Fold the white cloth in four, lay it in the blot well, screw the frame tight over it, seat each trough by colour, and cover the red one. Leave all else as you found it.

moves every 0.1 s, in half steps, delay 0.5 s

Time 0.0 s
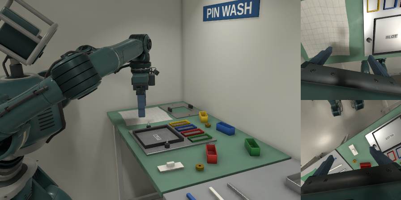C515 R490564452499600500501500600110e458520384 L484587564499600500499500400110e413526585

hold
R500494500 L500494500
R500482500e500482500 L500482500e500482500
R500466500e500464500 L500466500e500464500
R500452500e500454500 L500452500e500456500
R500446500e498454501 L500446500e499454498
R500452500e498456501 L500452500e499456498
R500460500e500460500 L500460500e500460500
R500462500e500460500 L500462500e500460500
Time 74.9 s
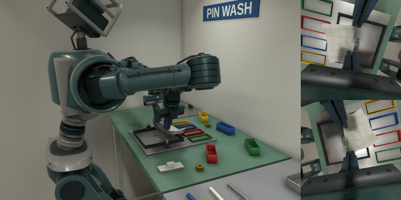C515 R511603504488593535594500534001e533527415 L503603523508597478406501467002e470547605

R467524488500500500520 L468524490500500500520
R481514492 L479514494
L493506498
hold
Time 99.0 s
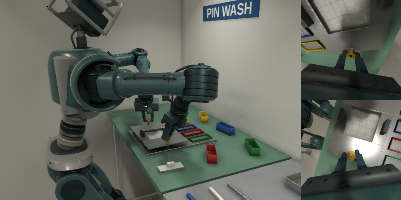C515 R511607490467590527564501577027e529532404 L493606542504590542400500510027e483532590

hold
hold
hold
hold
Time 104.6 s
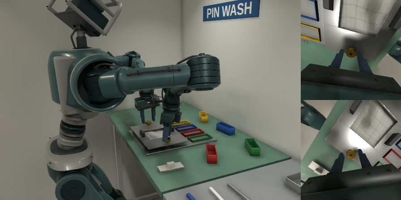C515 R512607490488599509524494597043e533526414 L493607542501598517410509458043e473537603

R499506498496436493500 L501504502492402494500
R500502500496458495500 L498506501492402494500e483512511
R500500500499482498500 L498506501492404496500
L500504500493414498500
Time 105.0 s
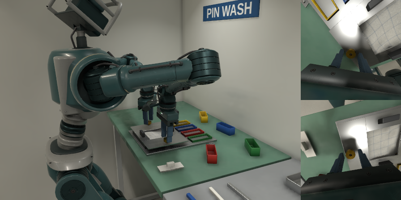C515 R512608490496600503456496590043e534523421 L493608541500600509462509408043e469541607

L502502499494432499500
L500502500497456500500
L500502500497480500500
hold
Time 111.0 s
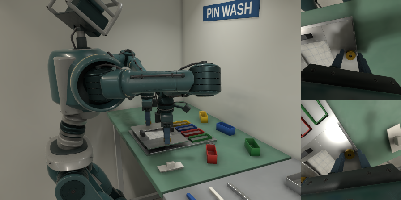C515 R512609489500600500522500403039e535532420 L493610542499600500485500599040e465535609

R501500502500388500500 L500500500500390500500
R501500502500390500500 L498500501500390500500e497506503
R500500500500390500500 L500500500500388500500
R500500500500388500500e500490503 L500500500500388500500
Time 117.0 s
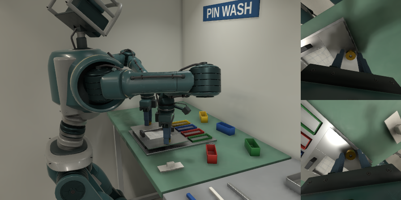C515 R513610489500600500498500400040e535532421 L492610542499600500510500600040e465535609

R500500500500388500500 L500500500500388500500e497508503
R500500500500388500500 L500498500500388500500
R500500500500388500500 L501500502500388500500
R500500500500388500500e500486503 L500502500500386500500
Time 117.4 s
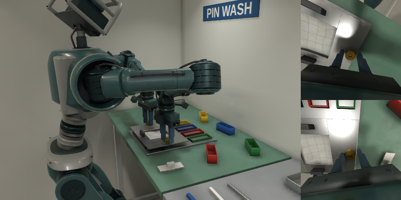C515 R513610489500600500566499425040e535531421 L492610542499600500440500580040e465536610

R500500500500388500500 L500500500500388500500
R500500500500388500500 L500500500500388500500e498508501
R500500500500390500500 L500500500500388500500
R500500500499388498500 L500500500500388500500
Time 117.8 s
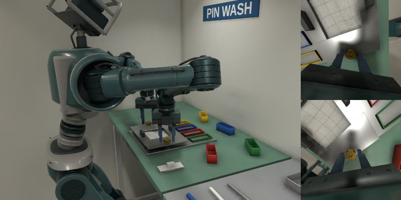C515 R512610489500600500600500499040e535528422 L492610542500600500400500509040e464539610

R500500500499388498500e501488504 L500500500500388500500
R500500500500388500500 L500500500500388500500
R500500500500388500500 L500500500500388500500e499512498
R500500500500388500500 L500500500500388500500
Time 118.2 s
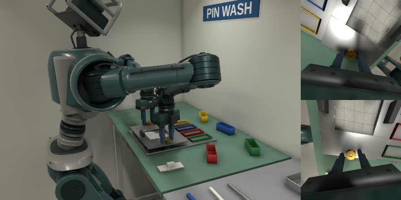C515 R513610489500600500559500581040e535526423 L493610542500600500435500424040e463542610

R500500500500388500500e498488510 L500500500500388500500
R500500500499388498500 L500500500500388500500
R501498502499388498500 L500500500499388498500e496510501
R500500500500392500500 L500500500499392498500
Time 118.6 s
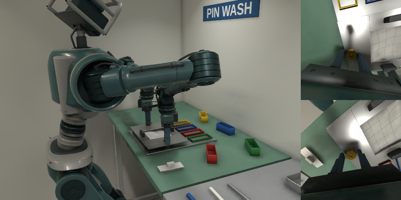C515 R512610489500600500489500599040e535525424 L492610542500600501503501400040e463545610

R500500500500410500500 L500500500500408500500
R500500500500436500460 L500500500500436500460
R500500500500488500500e500492503 L500500500500488500500
R500500500500540500500 L500500500500540500500
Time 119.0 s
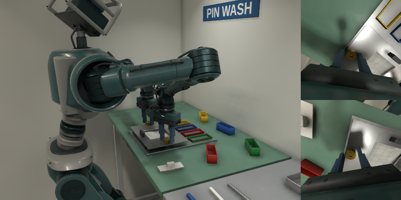C515 R513610490501600500413501549040e535522425 L492610542499600500583501445040e462549610

R500500500500580500500 L497500500500580500500
R500500500500602500500 L497500500500602500500e504484499
R500500500500610500500 L497500500501612502500
R500500500500612500500e502506496 L497500500501614502500
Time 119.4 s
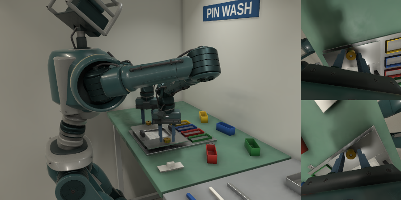C515 R513610490500600500400500508030e535521425 L493610542500600500599500486028e462551610

R500500500500612500500 L496500501501614502500
R500500500500612500500 L496500501501614502500
R500500500501612502500e499506496 L497500503501614502500e504482499
R500500500501614502500 L497500503501614502500
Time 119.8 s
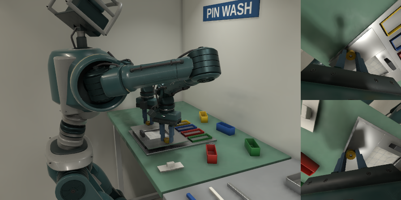C515 R512610489500600500428500570028e535523425 L493610542500600500567500426027e462548610

R500500500500612500500 L497500503501614502500
R500500500500612500500e499508496 L497500503503614500500e501480502
R500500500500612500500 L497500503502614499500
R500500500500612500500 L497500503502614499500
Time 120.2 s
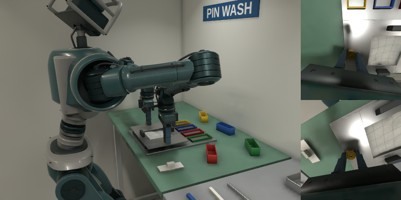C515 R512610489500600500504500600028e535525424 L493610542500600500489500401027e463545610

R501500502501612502500e499510496 L497500503502614499500
R501500502501612502500 L498500504502614499500
R501500502500612500500 L498500504502614499500e503484497
R501500502500612500500 L498500504502614499500
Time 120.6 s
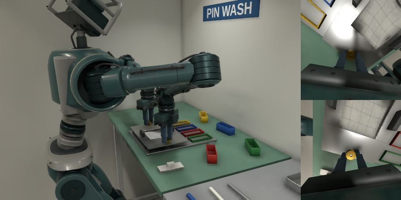C515 R512610489500600500578500563028e535527423 L493610541500600499419499442027e464542610

R501500502502614499500e501506494 L498500504502614499500
R501500502502612499500 L500500503502614499500
R501500502500612500500 L500500503502614499500
R501500502501612502500e499508496 L500500503500614500500e503484500
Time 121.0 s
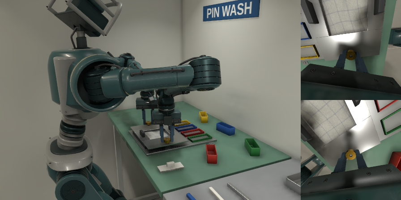C515 R512610489500600500600500495028e535528423 L493610541499600499401499512027e464540610

R501500502501612502500 L500500503500612500500
R501500502502612499500 L500500503500612500500
R501500502502612499500 L500500503500614500500e502486499
R501500502502608499500 L500500500500610500500
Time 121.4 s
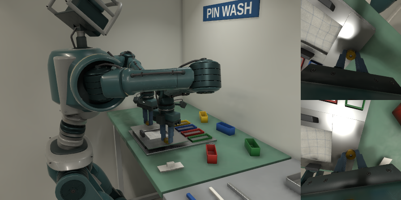C515 R512610489500600500562500422028e535530422 L492610541499600500443500582027e465537610

R501500502502592499500e501504494 L500500500500592500500
R501500502502568499500 L500500500500568500500
R501500502502538499500 L500500500500538500500
hold
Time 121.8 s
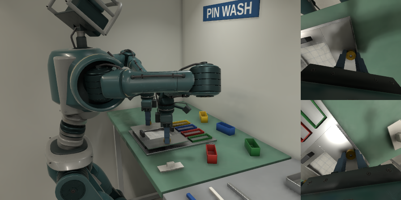C515 R512610489500600500473500404028e535533421 L492610542499600500534500594027e466534609

hold
hold
R501500502502474499512 L500500500500474500513
R501500502502444499500 L500500500500446500500
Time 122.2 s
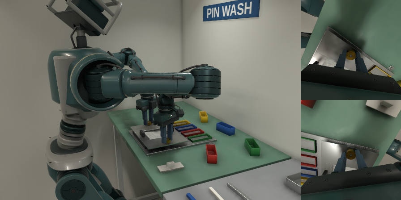C515 R512610489500600499429500430028e535535421 L493610542499600501576500565027e466533609

R500500500500418500500 L500500500500420500500
R499500498500400500500e500486503 L500500500500400500500e498504501
R500500500500390500500 L500500500500390500500
R500500500500390500500 L500500500500390500500
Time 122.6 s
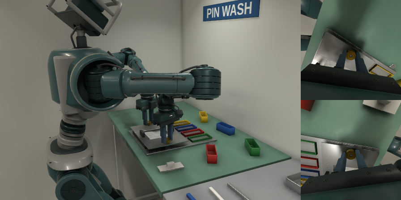C515 R513610490500600500433500426032e535535421 L492610542499600500571500570031e466533609

R500500500500390500500e500488503 L500500500500390500500
R499500498500390500500 L500500500500390500500
R499500498500388500500 L500500500500390500500e498506501
R500500500500388500500 L500500500500390500500
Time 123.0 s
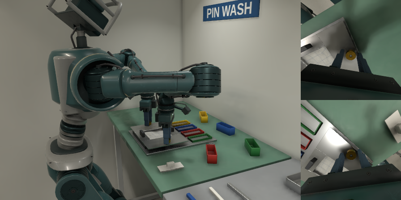C515 R513610490500600500498500400040e535532421 L492610542499600500509500600040e466534609

R500500500499390498500e500486510 L500502500500390500500
R500500500499390498500 L498502501500388500500
R500500500500390500500 L501500502500388500500
R500500500500390500500e500490503 L500500500500390500500
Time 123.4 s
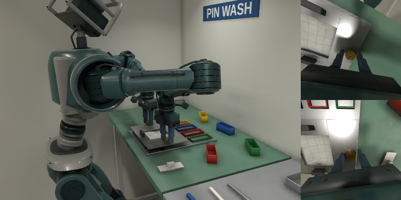C515 R513610489500600500572500431040e535530422 L493610542499600500433500574040e465537610

R500500500500388500500 L500500500500390500500
R500500500500388500500 L500500500500390500500
R500500500500390500500e500488503 L500500500500390500500e500508500
R500500500500390500500 L500500500500388500500
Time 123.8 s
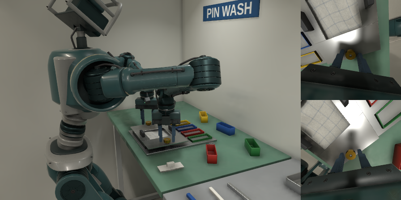C515 R513610490500600500600500497040e535528423 L492610542500600500401500510040e464539610

R500500500500390500500 L500500500500388500500
R500500500500390500500e498490507 L500500500498390501500
R500500500499388498500 L500500500500390500500e497510503
R500500500499388498500 L498500501500390500500
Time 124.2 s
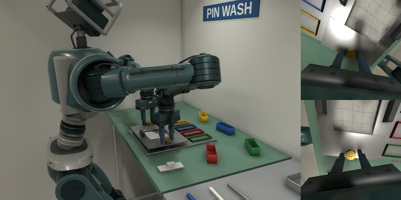C515 R513610490500600500562500579040e535526423 L493610542500600500432500426040e463543610

R500500500500390500500 L500500500500390500500
R500500500500390500500 L500500500500390500500
R500500500500388500500e499490506 L500500500500388500500e497510503
R500500500499392498500 L500500500500392500500
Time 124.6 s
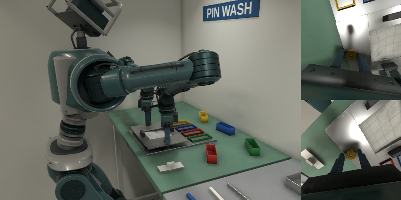C515 R513610489500600500483500599040e535524425 L492610542500600500509500400040e463546610

R500500500499410498500 L500500500500410500500
R500500500500438500460 L500500500500438500460
R500500500500490500500 L500500500500488500500
R500500500500540500500 L500500500500540500500
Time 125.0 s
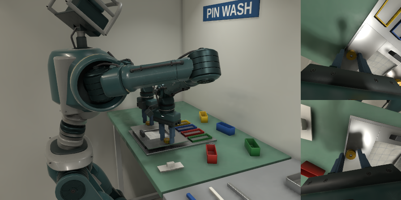C515 R512610490500600500416500554040e535522425 L492610542499600501580501440040e462549610

R500500500500578500500e500500500 L500500500500580500500e503484500
R500500500500602500500 L497500500500604500500
R500500500500610500500 L497500500500612500500
R500500500501612502500e499508496 L497500500500614500500
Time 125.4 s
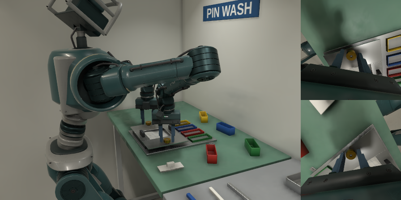C515 R513610490500600500401500511031e535522425 L492610542499600500598501482035e462551610

R500500500501612502500 L496500501500614500500e503482500
R500500500501612502500 L496500501501614502500
R500500500501612502500 L496500501501616502500
R500500500501612502500 L494500502501616502500e503482500
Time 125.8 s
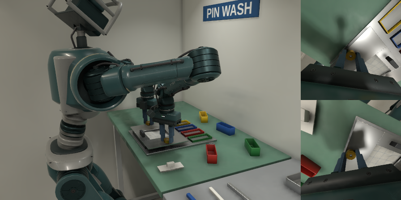C515 R512610489501600500432501574029e535523425 L493610542500600500562500422028e462548610

R500500500501612502500 L494500502501614502500
R500500500502612499500e499506498 L495500504501614502500
R500500500502614499500 L495500504503614500500
R501500502500614500500 L495500504503614500500e504480499
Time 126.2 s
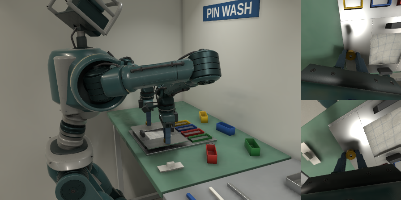C515 R512610489500600499510501599029e535525424 L493610541500600500483500402028e463545610

R501500502500612500500 L497500505503614500500
R501500502500612500500 L497500505503614500500
R501500502500612500500e501506494 L497500505502614499500
R501500502500612500500 L499500506502614499500
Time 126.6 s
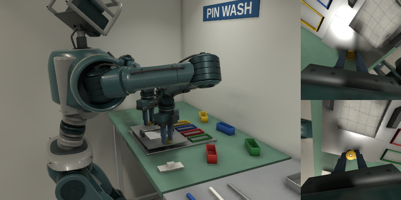C515 R512610489500600500574500567029e535526424 L493610541500600499421499439028e464542610

R501500502500612500500 L499500506502614499500
R501500502500608500500 L499500506502610499500e503484497
R500500500500496500500 L500500500500496500500
L499500498
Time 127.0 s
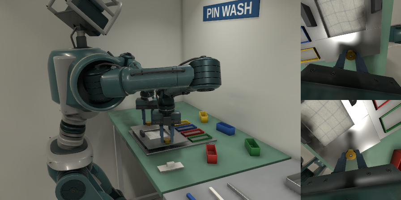C515 R512610489500600500598500478029e535529423 L493611541499600499404500528028e464539610

hold
hold
hold
R499500498500524500500
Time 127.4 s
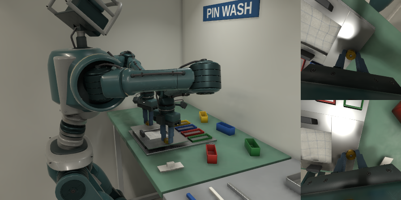C515 R513610490500600500567500426029e535531422 L493611542499600500437500578029e465537610

R499500498500554500500e500498500
R500500500500582500500
R501500502500602500500
R501500502500612500500
R500500500500468500500e500496500 L500500500500500500500
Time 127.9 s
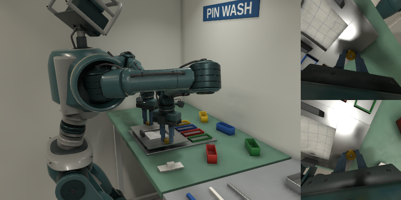C515 R513610490500600500580500440028e535531422 L492610541499600499422500563027e465538610

hold
hold
hold
hold
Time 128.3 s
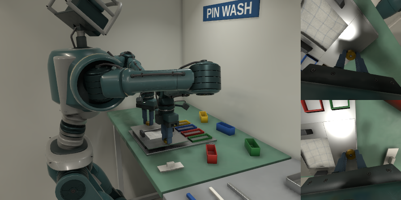C515 R512610489500600500538500408027e535532421 L492610541499600499422500563027e465538610

R499500498500522500500 L500500500500526500500
R499500498500550500500 L500500500500552500500
R500500500500580500500 L500500500499580498500
R500500500500596500500e500508497 L500500500499598498500
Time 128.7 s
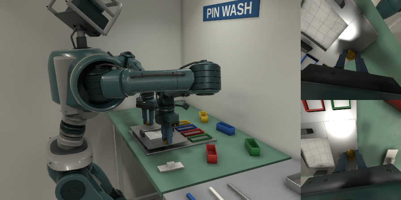C515 R512610490500600500550500413027e535531422 L492610541499600499422500562027e465538610

R500500500500590500500 L500500500499590498500
R500500500500570500500 L502500499500568500500e506488495
R500500500500540500500 L500500497500538500500
R502500499500516500500
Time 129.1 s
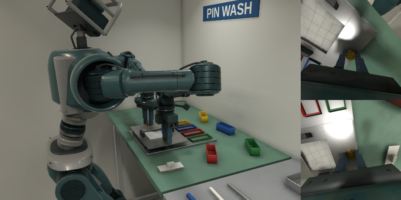C515 R512610489500600500536500407027e535532421 L493610541499600499433500574028e465538610

hold
hold
R502500499500502500515 L500500497499504498517
hold
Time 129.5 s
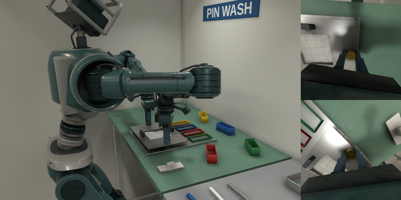C515 R512610490500600500474500403029e535534421 L493611542498600500491500600027e466535609

R500500500
hold
R500486500 L501486502500498500500
R503460500500498500500 L503460500500496500500
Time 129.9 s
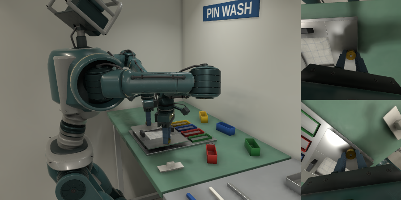C515 R512610490500600500471500404028e535534421 L493611542499600500493500600027e466535609

R523450497500484500512 L519450498500480497540
R558460491500462500500 L545462494502452493540
R586474488500448500500e488478466 L566478492502430490540
R599484488500440500500 L573486491501422489540
